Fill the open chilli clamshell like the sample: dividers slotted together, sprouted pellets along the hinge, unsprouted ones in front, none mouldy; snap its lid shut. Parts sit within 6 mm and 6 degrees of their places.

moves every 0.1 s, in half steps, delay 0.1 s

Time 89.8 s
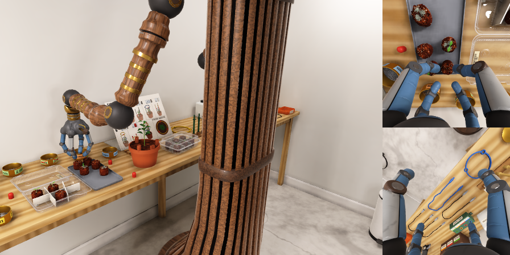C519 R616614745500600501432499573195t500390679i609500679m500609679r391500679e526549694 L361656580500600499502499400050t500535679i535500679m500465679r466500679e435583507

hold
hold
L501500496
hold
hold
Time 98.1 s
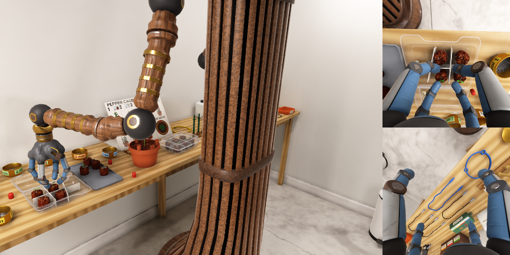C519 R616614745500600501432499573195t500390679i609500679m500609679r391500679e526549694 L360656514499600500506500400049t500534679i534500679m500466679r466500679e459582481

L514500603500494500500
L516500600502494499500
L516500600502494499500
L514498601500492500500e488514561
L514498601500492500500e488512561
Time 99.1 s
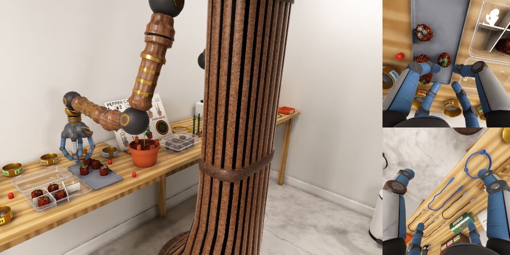C519 R616615745500600500432499573195t500390679i609500679m500609679r391500679e526549694 L367656572500600499519500402049t500534679i534500679m500465679r466500679e448587505

L510498570e443482512
L507498546502498499500
L503498522
L499498504
hold
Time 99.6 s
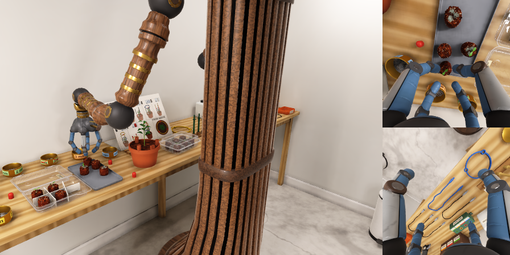C519 R616615745500600500432499573195t500390679i609500679m500609679r391500679e526549694 L370656589500600499522499402049t500534679i534500679m500465679r466500679e436583508

hold
hold
L501500497
hold
L501500496
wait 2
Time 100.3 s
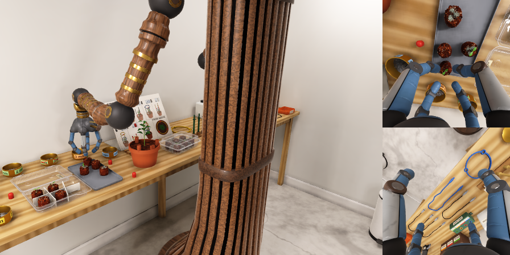C519 R616615745500600501432499573195t500390679i609500679m500609679r391500679e526549694 L370656589500600500522500402049t500534679i534500679m500465679r466500679e436583508

hold
L500516500500504500500
L501532504500508500500
L501538504
L502536499503502501500
L501532497503502501500
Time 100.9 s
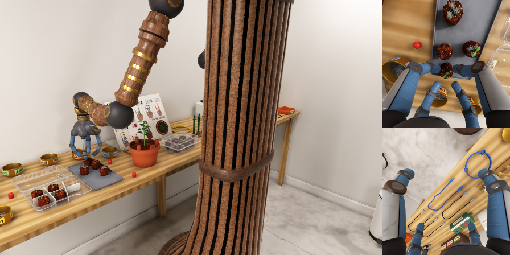C519 R616614745500600501432499573195t500390679i609500679m500609679r391500679e526549694 L370662590500600500518500402049t500534679i534500679m500465679r466500679e435583508

L501526497t500496500i497500500m500503500r504500500
L501516497t500494500i495500500m500506500r506500500
L499508498t500494500i494500500r506500500
Lt500494500i494500500m500506500r506500500
Lt500498499i498500499m500502499r503500499
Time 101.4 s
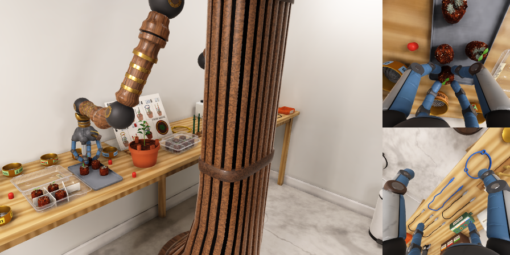C519 R616614745500600501432499573195t500390679i609500679m500609679r391500679e526549694 L370668590500600501517501402040t500529679i531500679m500470679r470500680e436583509

L501500496t500496497i493500496m500507496r507500496
Lt500495497
hold
Lm500506498
Lt500496498
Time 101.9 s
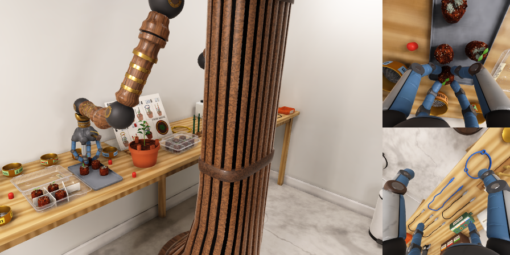C519 R616615745500600501432499573195t500390679i609500679m500609679r391500679e526549694 L370668590500600501518501402038t500528679i530500679m500471679r471500679e436583509

hold
L501486497
L501462497
L499440485e499498490
L500424466500502500500e506498479
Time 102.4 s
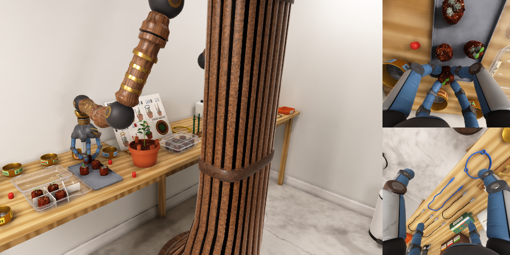C519 R616614745500600501432499573195t500390679i609500679m500609679r391500679e526549694 L370662589499600501518501402038t500528679i530500679m500471679r471500679e436583508

L500436441500504500500e499490452
L499468418499506498500e482472420
L498494402499508498500e479462402
L498502391499508498500e497466406
L499502387499508498500
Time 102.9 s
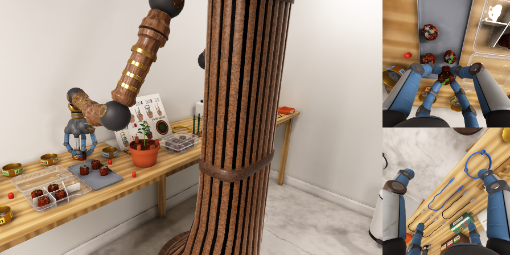C519 R616614745500600500432499573195t500390679i609500679m500609679r391500679e526549695 L369652570499600501512501401038t500528679i530500679m500471679r471500679e436579491

L499500387499510498500
L499500387499510498500
L498500389499508498500
L499502401499506498500
L501512430499506498500
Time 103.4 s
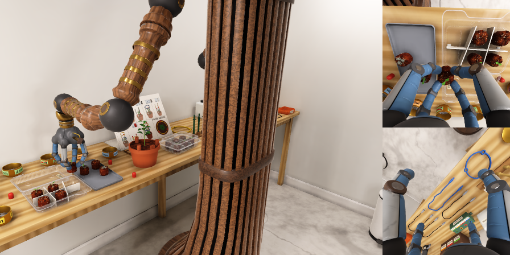C519 R616614745500600501432499573195t500390679i609500679m500609679r391500679e526549694 L369652540499600501504501400038t500528679i530500679m500471679r471500679e443571469

L499516458
L501510483
L501502496
hold
hold
